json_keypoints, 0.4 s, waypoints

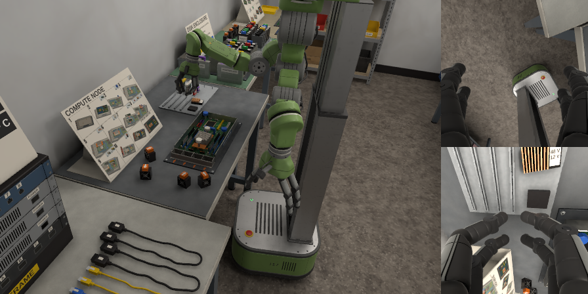R 526 -133 103, 18 16 -97, -97 21 -14, 16, tips 18 -16 146, 18 16 146, -18 16 146, -18 -16 147. L 115 607 179, 0 0 -100, 81 -58 0, 126, tips 18 74 147, 18 -74 147, -18 -74 147, -18 74 147. Base. Camera 197 1362 863, 8 -81 -58, -99 -13 4
{"right": {"points": [504.3, -152.9, 219.7, 543.3, -137.2, 105.8, 508.7, -129.6, 100.7], "thumb": [18.2, -15.9, 146.2], "index": [18.4, 15.9, 146.3], "middle": [-18.4, 16.1, 146.4], "ring": [-18.4, -15.8, 146.5]}, "left": {"points": [114.3, 607.4, 299.3, 174.1, 564.5, 179.6, 55.3, 649.5, 179.0], "thumb": [18.4, 74.0, 146.6], "index": [18.4, -74.1, 146.5], "middle": [-18.4, -74.1, 146.5], "ring": [-18.4, 74.1, 146.5]}, "base": [0.0, 0.0, 0.000]}

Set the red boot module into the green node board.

{"right": {"points": [480.4, -298.2, 201.4, 526.1, -277.4, 91.0, 491.8, -269.4, 84.1], "thumb": [18.2, -16.3, 146.2], "index": [18.4, 16.0, 146.2], "middle": [-18.4, 15.9, 146.4], "ring": [-18.4, -15.0, 146.5]}, "left": {"points": [114.5, 607.0, 299.5, 174.1, 564.1, 179.8, 55.3, 649.1, 179.3]}}
